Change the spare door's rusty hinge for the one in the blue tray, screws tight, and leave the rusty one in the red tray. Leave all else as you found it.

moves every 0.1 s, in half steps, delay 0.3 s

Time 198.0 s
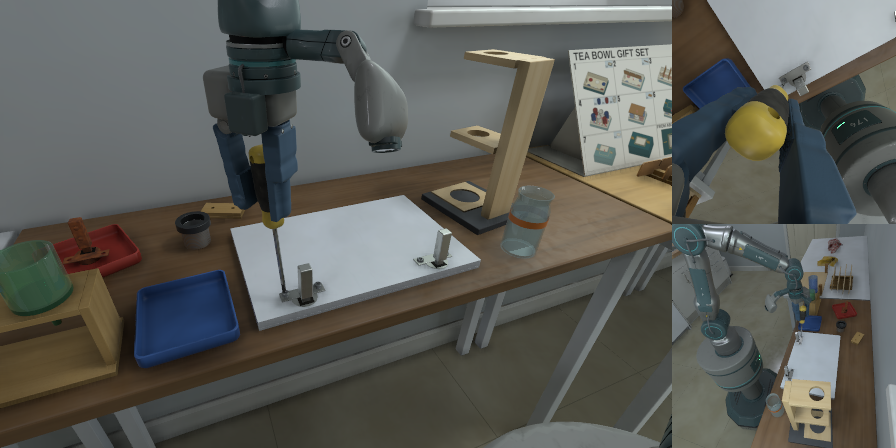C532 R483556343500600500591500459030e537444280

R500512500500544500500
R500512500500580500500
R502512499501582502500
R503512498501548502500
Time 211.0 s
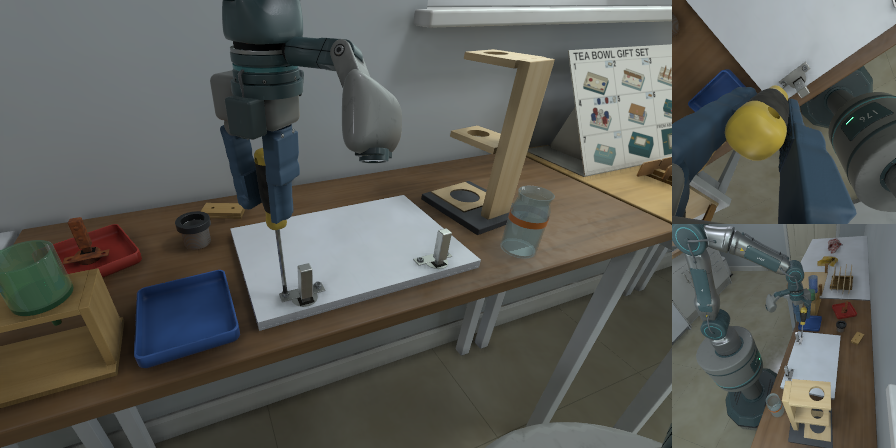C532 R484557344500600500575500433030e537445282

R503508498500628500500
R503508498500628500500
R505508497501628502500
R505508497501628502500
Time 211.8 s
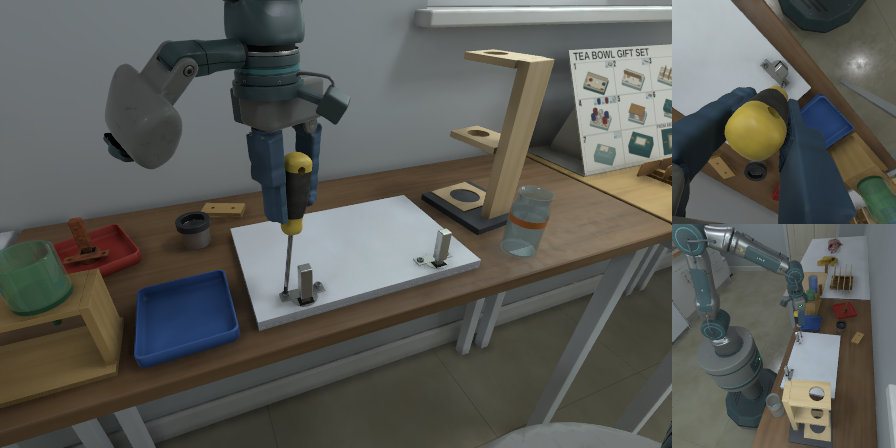C532 R484557344499600500421499439030e537445282

R501508497502628499500
R501508497502628499500
R501508497502626499500
R504508500501626502500
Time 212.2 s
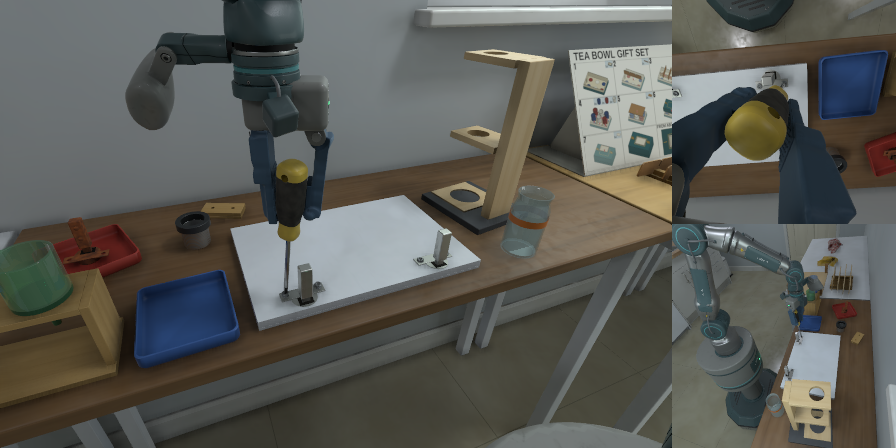C532 R484557344500600499403500523030e537445282

R503508501500628500500
R503508501500628500500
R502508496502628499500
R503508498502628499500
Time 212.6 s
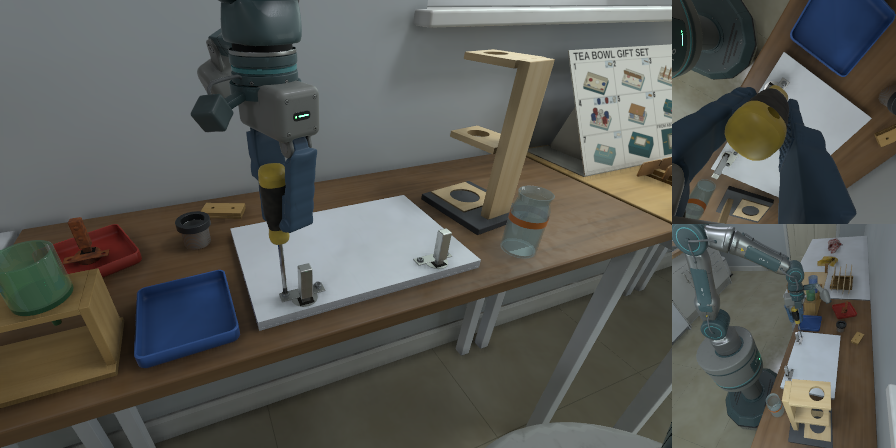C532 R484557344499600499455500589030e537445282

R503508498502620499500
R503508501499580498500
R502508499
hold
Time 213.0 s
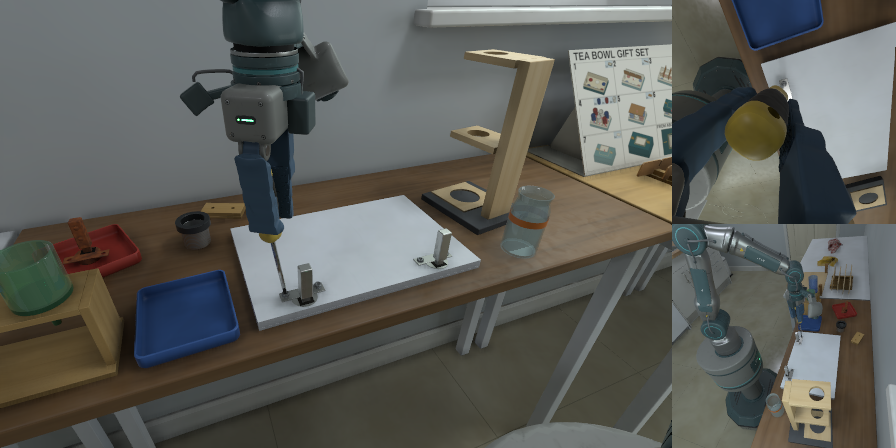C532 R484557344499600500540500592030e537445282

hold
hold
R503498498
R502488496502494499500
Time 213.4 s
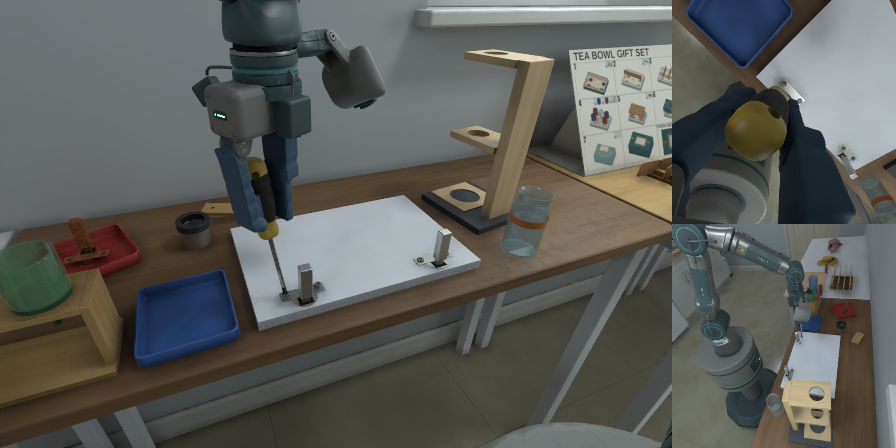C532 R483557344500600499561500579030e537445282

R502486496502456499500
R503486498500412500500
R501494497500386500500
R502498499500382500500
R503498498501384502500
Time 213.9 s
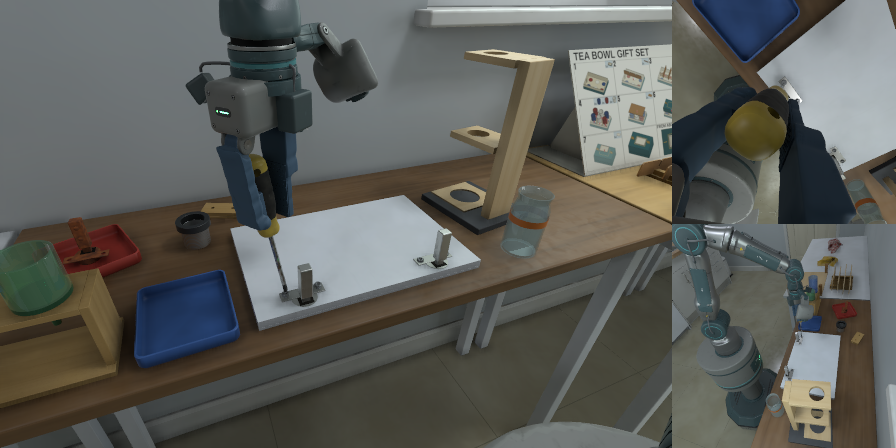C532 R484556344500600500535500594030e537444281

R504498500499384503500
R502496499498384501500
R502498499500382500500
R502498499500382500500
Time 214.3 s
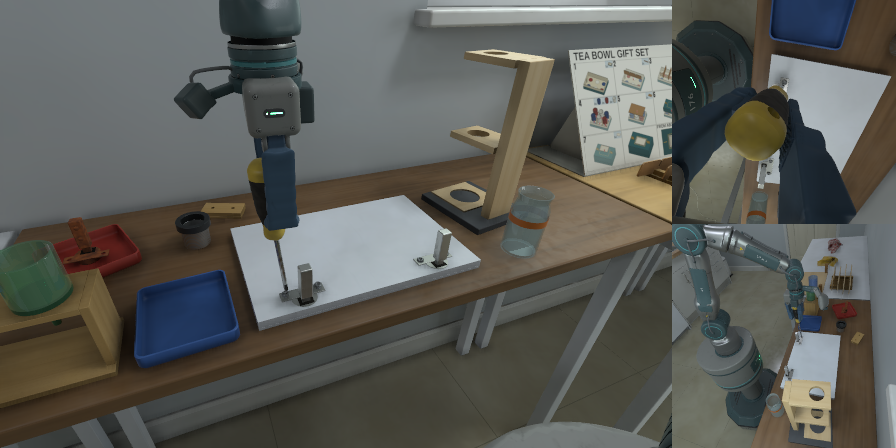C532 R484556344500600500456500590030e538444281

R503498498501382502500
R501496497500382500500
R502498499500382500500
R503498498500382500500
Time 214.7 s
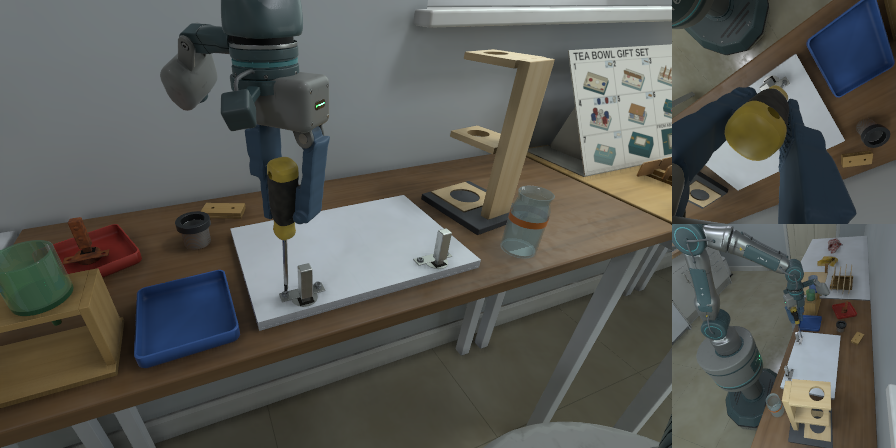C532 R484556344500600500404500529030e538444281

R506498501498382501500
R500496500499382498500
R499498503499382498500
R500498500499382498500
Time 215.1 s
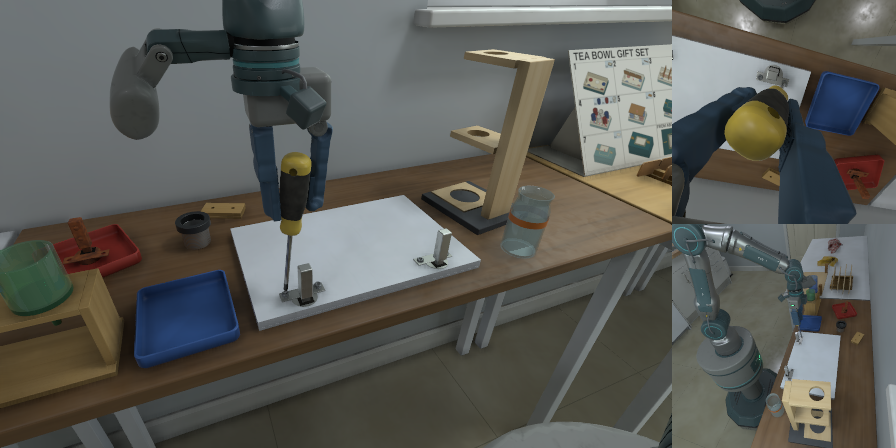C532 R484556343500600500409500458030e538444281

R503498498500384500500
R502498499500384500500
R502498499500382500500
R501498502500382500500
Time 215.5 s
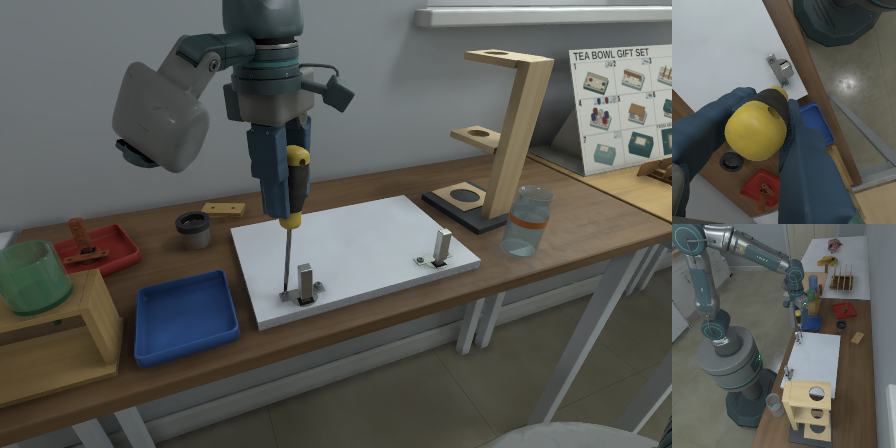C532 R484556344500600499479499402030e537444281

R501498497502382499500
R501498497502382499500
R501498497502390499500
R501500502500428500500
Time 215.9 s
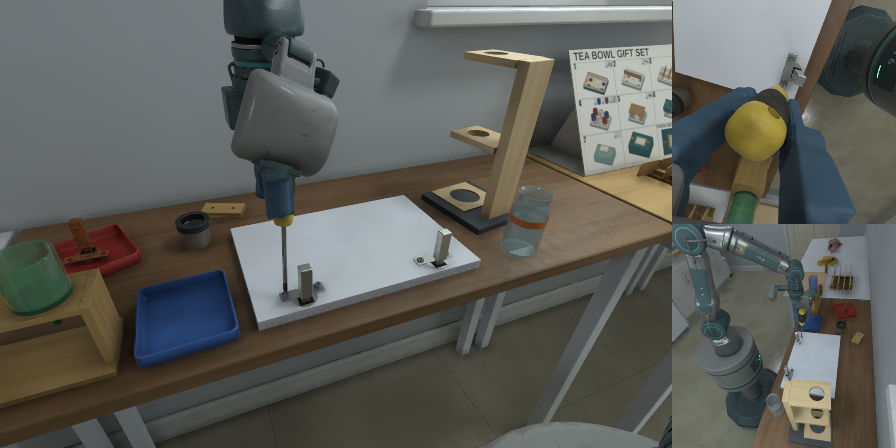C532 R484556344500600499548500412030e537444281

R503504501500470500500
R502510499
R501512497
R501510497502510499500
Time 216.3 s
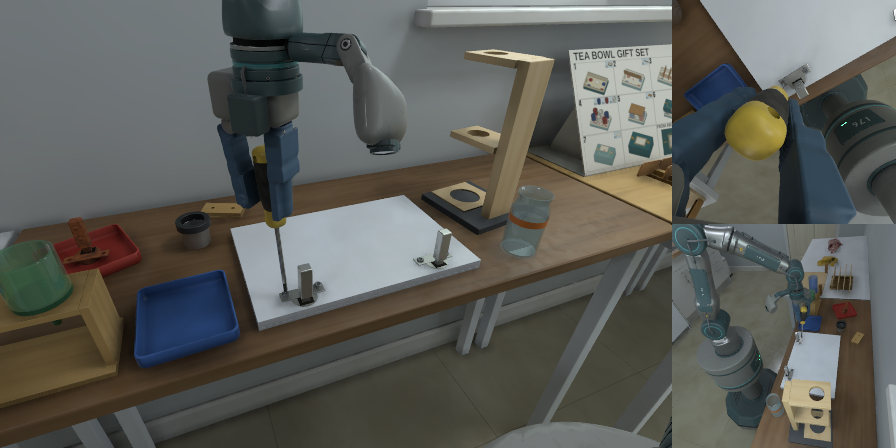C532 R484556344500600500590500457030e537444281

R503510498500528500500
R503510498500566500500
R503510498500602500500
R503510498500624500500
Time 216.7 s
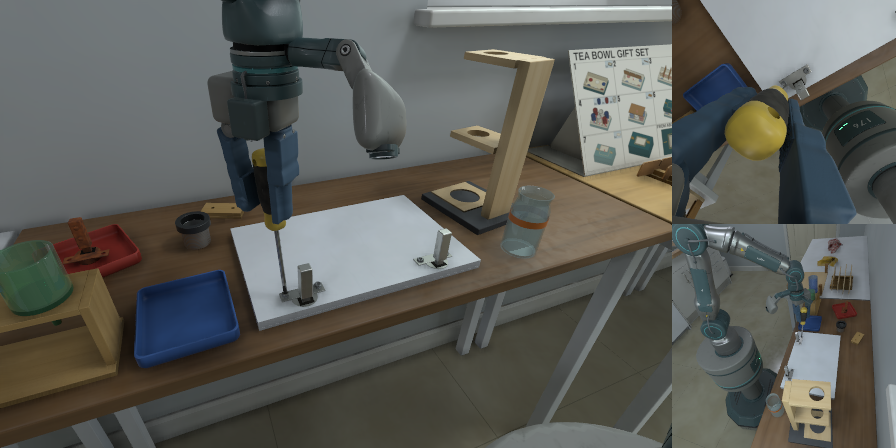C532 R484557344500600500587500451030e537445282

R503510498500628500500
R503510498500628500500
R503510498500628500500
R503510498500628500500
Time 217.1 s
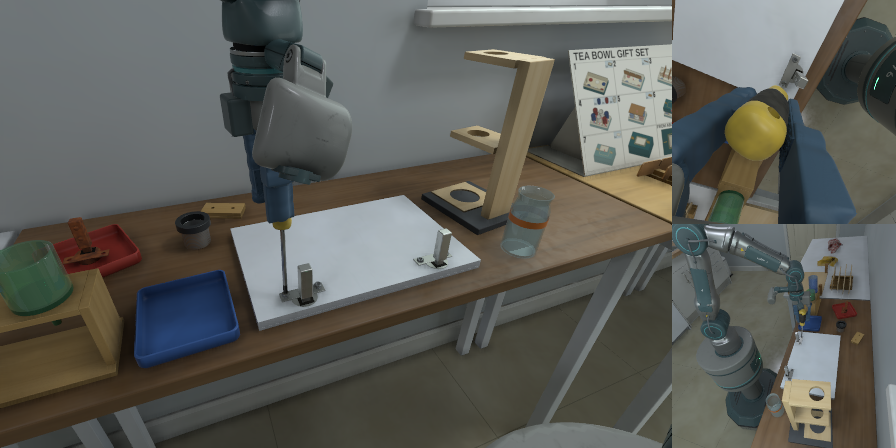C532 R484557344500600500529500404030e537445282

R503510498500628500500
R502510496502628499500
R504510495503628501500
R504510495503628501500
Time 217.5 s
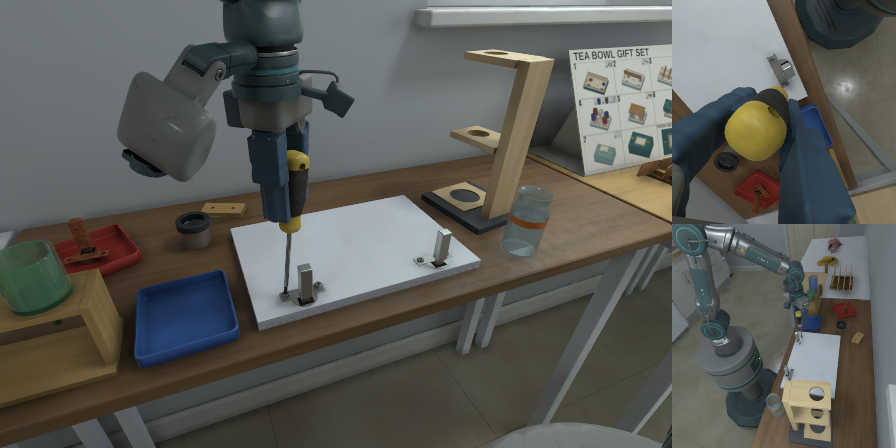C532 R484557344500600499454499411030e537445282

R505510497501628502500
R502510499500628500500
R502510499500628500500
R501510497502628499500
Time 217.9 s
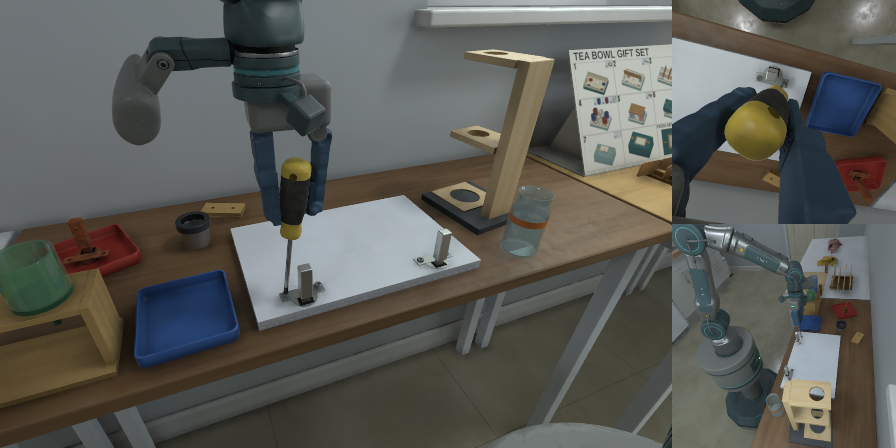C532 R484557344500600500401500490030e537445282

R501510497502628499500
R501510497502628499500
R502510499500628500500
R503510501500628500500
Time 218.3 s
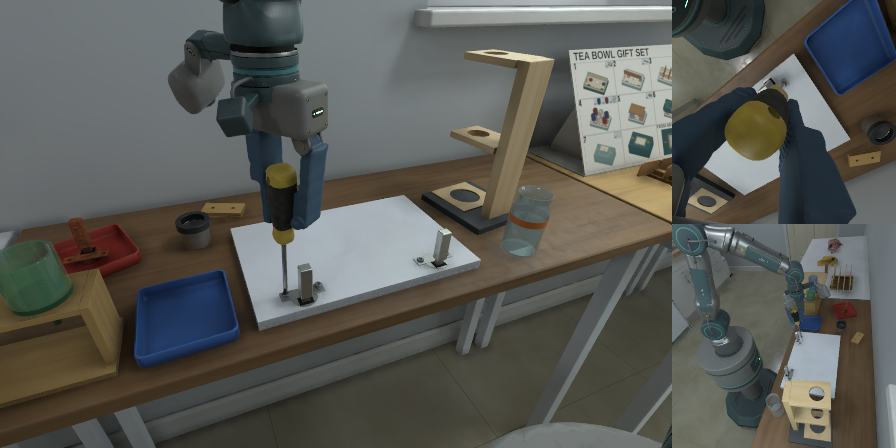C532 R484557344500600500429500570030e537445282

R503510501500628500500
R501510497502628499500
R503510498502618499500
R503510498502578499500
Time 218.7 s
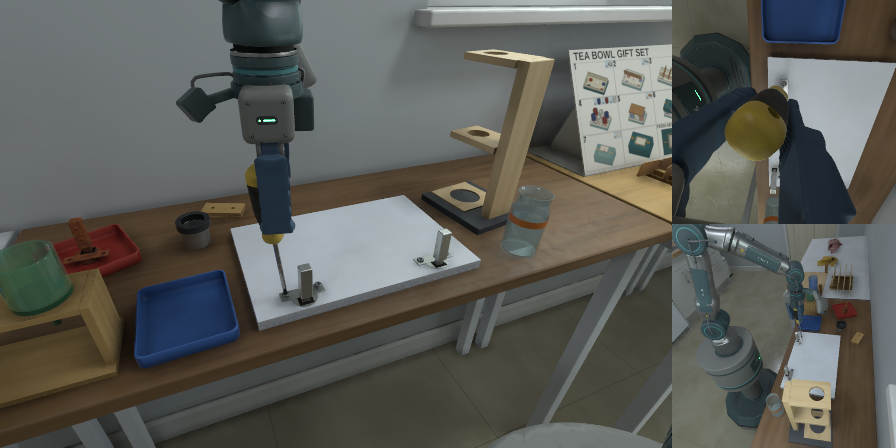C532 R483557344500600499509501600030e536445282

R503510498500534500500
hold
hold
R503498498
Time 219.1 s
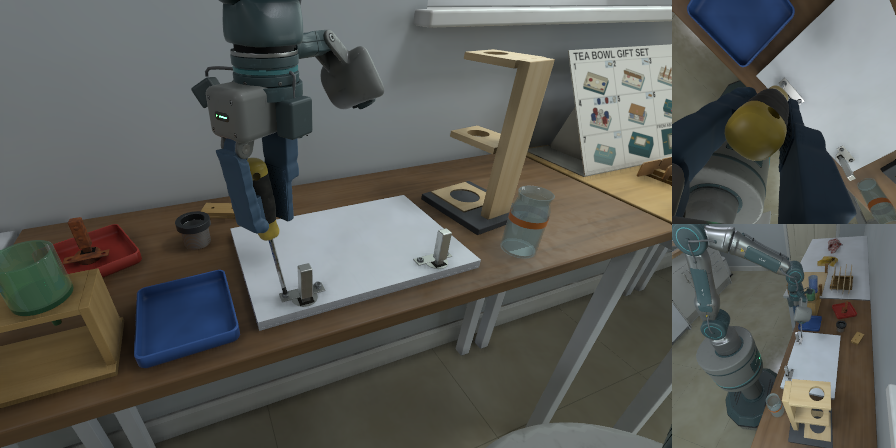C532 R483557344500600499561501579030e537445282

R502490496502492499500
R502486496502454499500
R502488496502412499500
R503494498500388500500
R503498501498384501500
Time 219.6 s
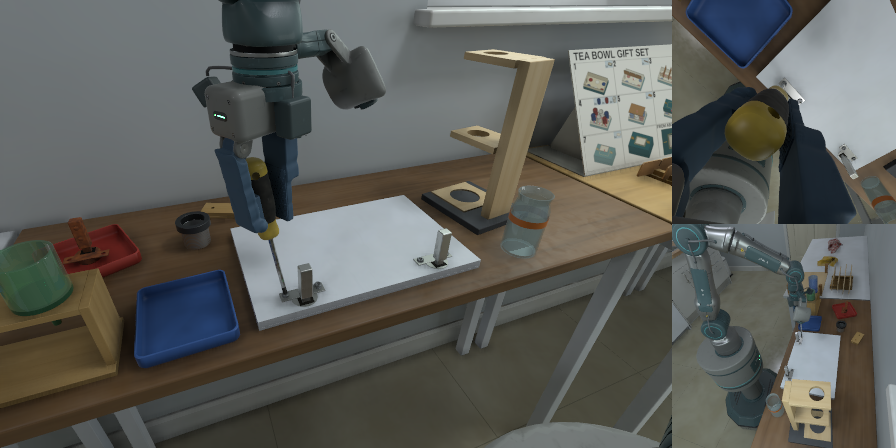C532 R483557344500600500558500582030e537444281

R503498501498382501500
R501498497500382500500
R502496496501382502500
R502496496501384502500
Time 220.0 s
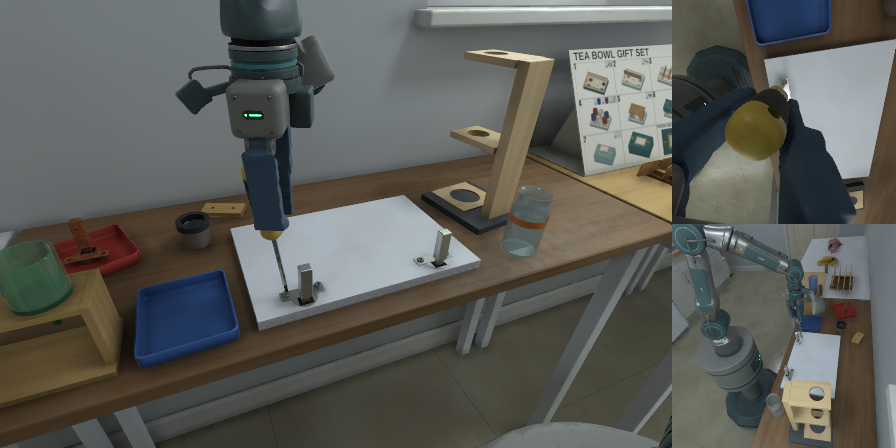C532 R484556344500600499485501599030e537444281

R502498499500384500500
R502498499500382500500
R503498501498382501500
R504498500498382501500
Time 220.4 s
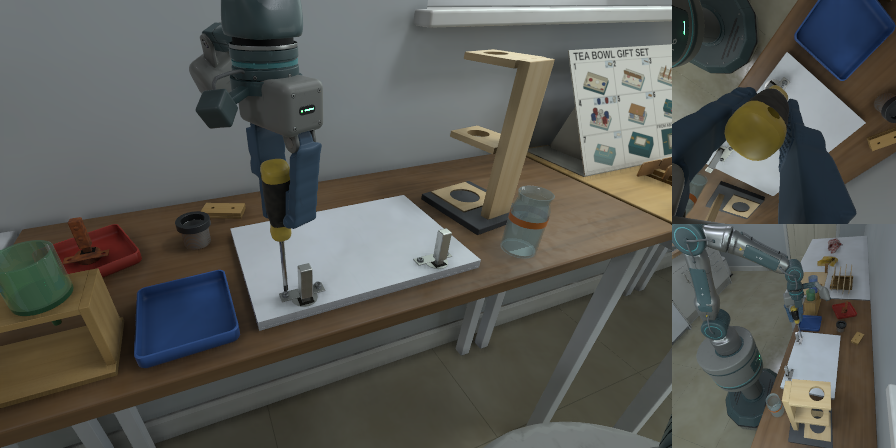C532 R484556343500600500418500557030e538444281

R503498501500382500500
R503498501500382500500
R502498499500382500500
R500498500499382498500
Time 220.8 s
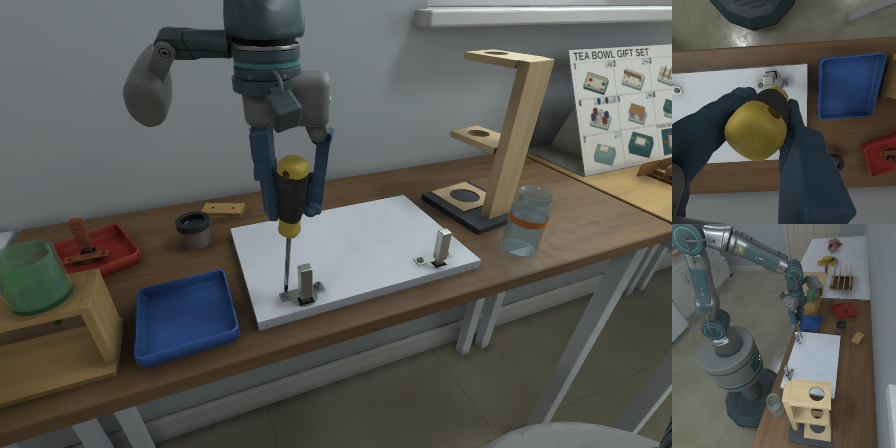C532 R484556344500600500402500478030e538444281

R500498500499382498500
R503498501500382500500
R502498499500382500500
R502496499500382500500
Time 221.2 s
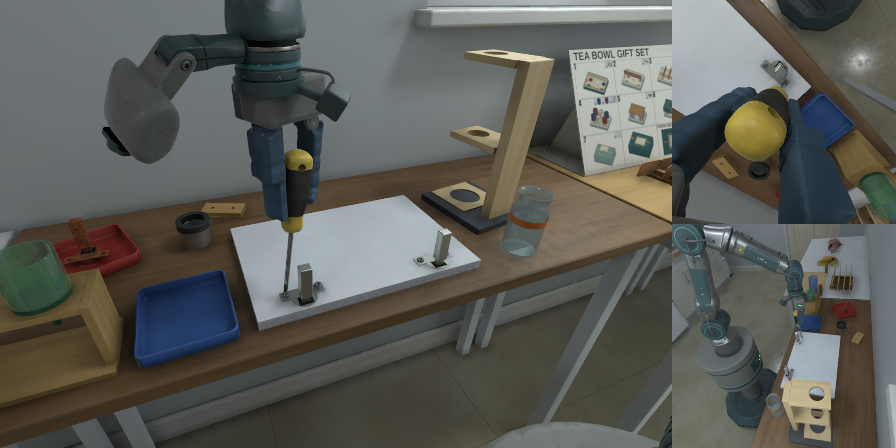C532 R484556344500600500441500419030e538444281

R501498497502382499500
R501498497502384499500
R501498497502384499500
R498498501499390498500
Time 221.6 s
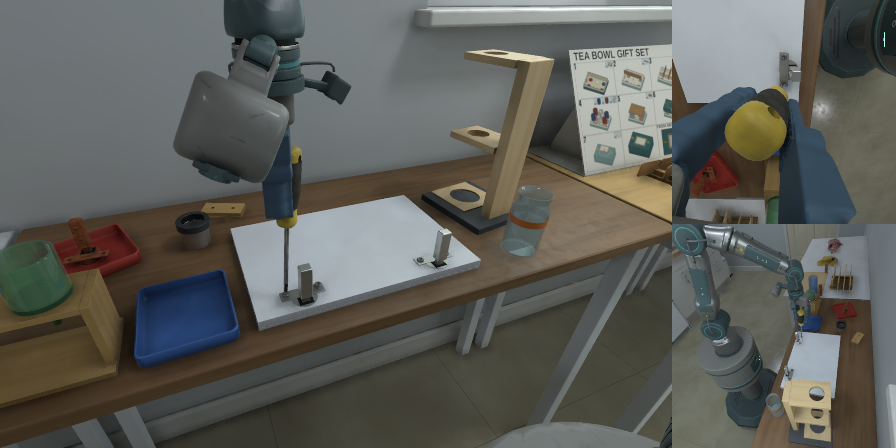C532 R484556344500600499530499405030e537444281

R501500502500426500500
R503504501
R503508498
R501514497
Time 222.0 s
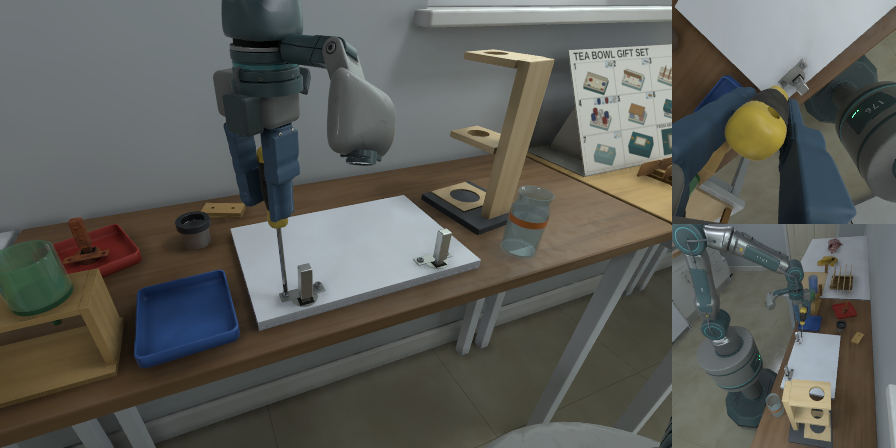C532 R484556344500600499588499453030e537445282

R500512500499510498500
R500512500499528498500
R503512498500566500500
R504512495503602501500
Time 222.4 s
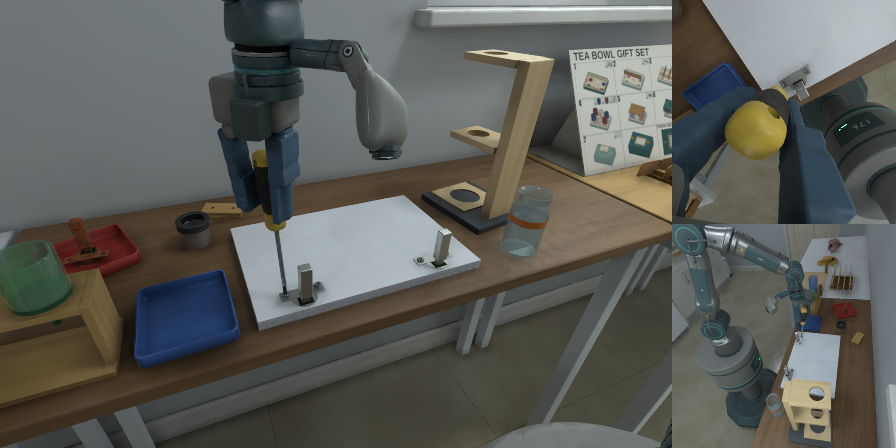C532 R484557344500600500591500458030e537445282

R503510498500622500500
R503510498500628500500
R504510500498628501500
R505510497501628502500
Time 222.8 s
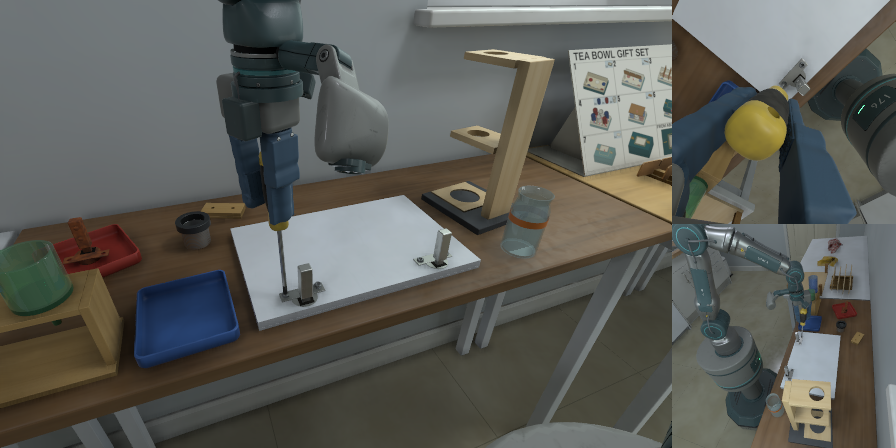C532 R484557344500600500558500419030e537445282

R505510497501628502500
R502510496502628499500
R503510498500628500500
R503510498500628500500
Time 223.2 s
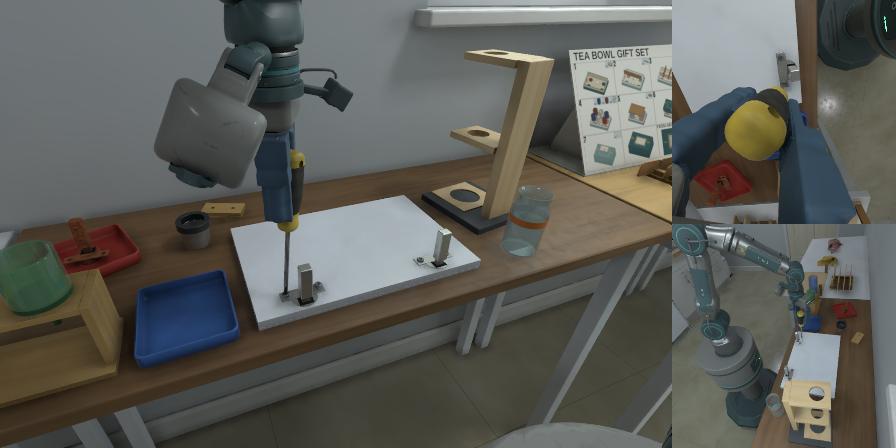C532 R484557344500600499485499401030e537445282

R502510496503628501500
R501510497502628499500
R501510497502628499500
R502510499500628500500
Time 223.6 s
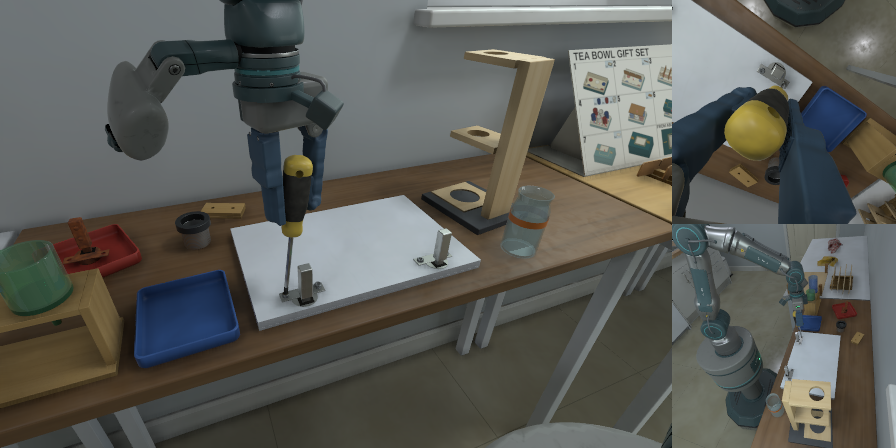C532 R484557344500600499409499458030e537445282

R502510496503628501500
R502510496503628501500
R502510499502628499500
R502510499500628500500
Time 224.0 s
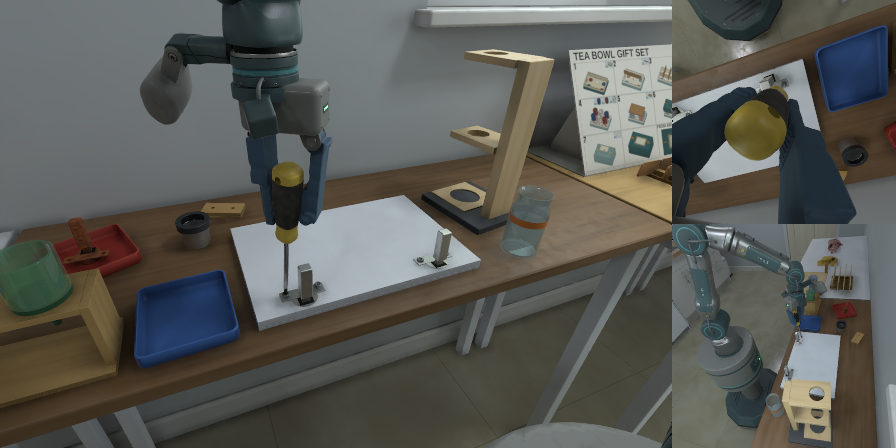C532 R484558344500600499410500543030e537445282

R501510502499628498500
R502510499502628499500
R503510498502628499500
R503510498502620499500
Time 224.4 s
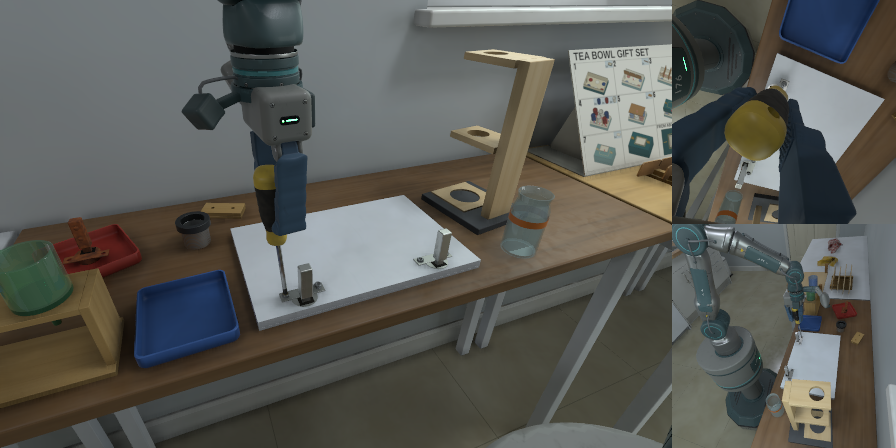C532 R483558344499600499476500597030e537445282

R504510500500580500500
R503510501499534498500
hold
hold
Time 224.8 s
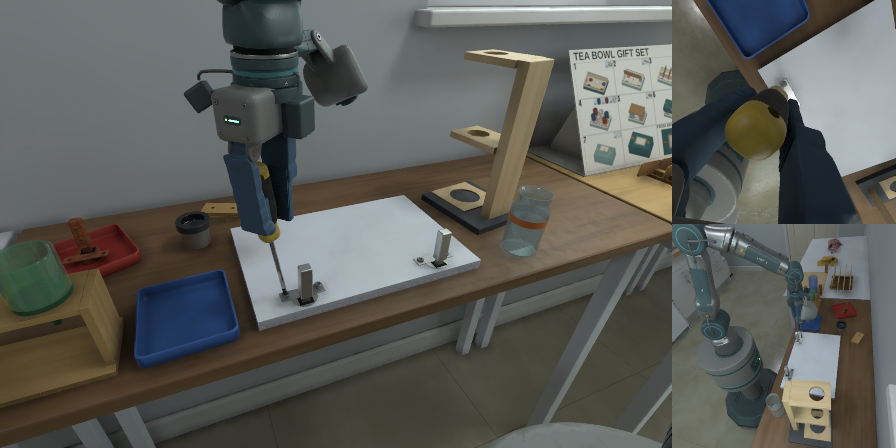C532 R483558344499600500556500583030e537445282

hold
R503500498
R502490496502492499500
R502488496502454499500
R502488496502412499500
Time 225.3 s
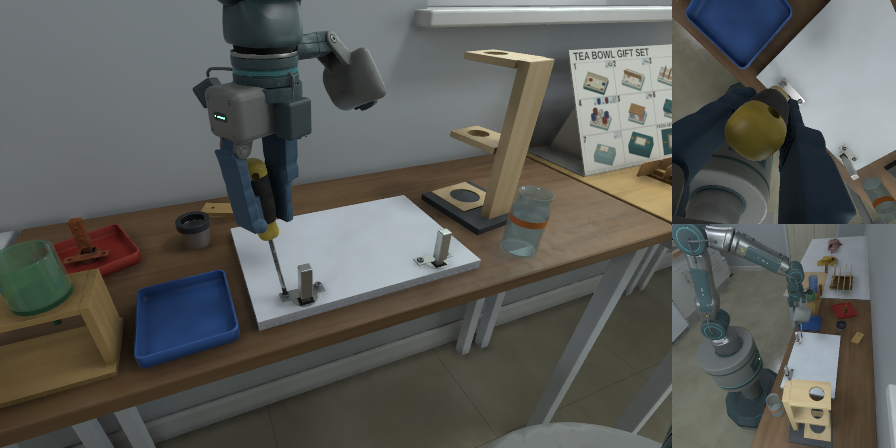C532 R483558344499600499561501579030e537445282

R502494496500388500500
R501496497500384500500
R502498499500384500500
R502498499500382500500
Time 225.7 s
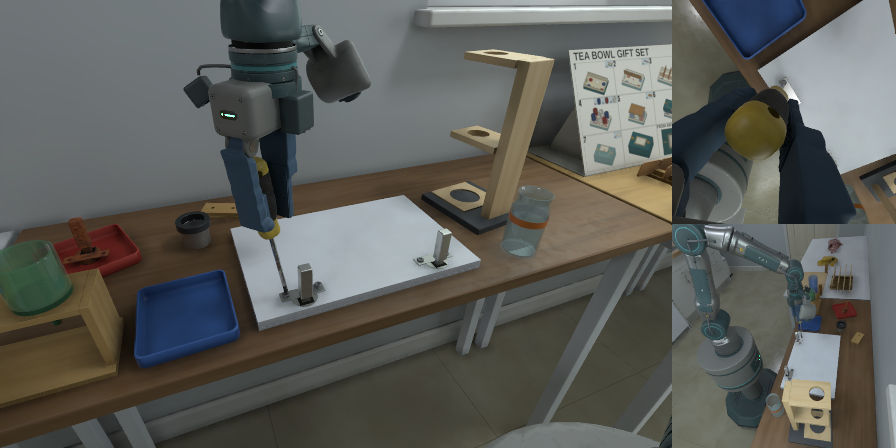C532 R484556344500600500526500597030e537444281

R503498501498382501500
R506498498499382503500
R506498498499382503500
R505498497501382502500
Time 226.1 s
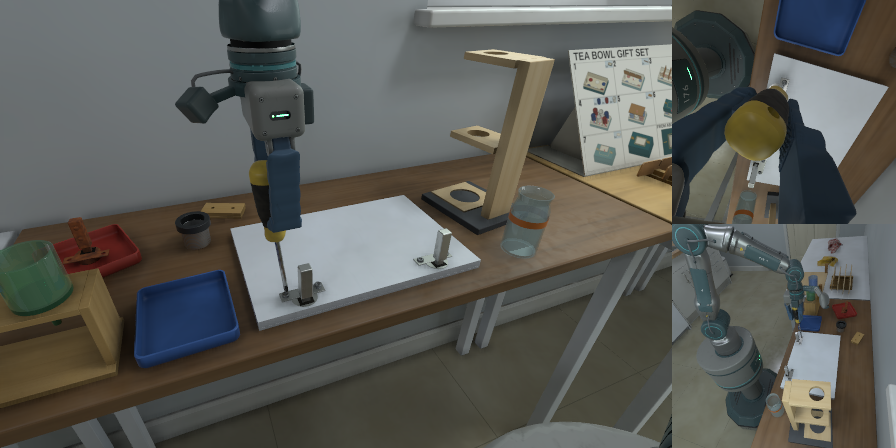C532 R484556343501600500447500585030e537444281

R502498499500384500500
R502498499500384500500
R500498500499382498500
R503496501500382500500
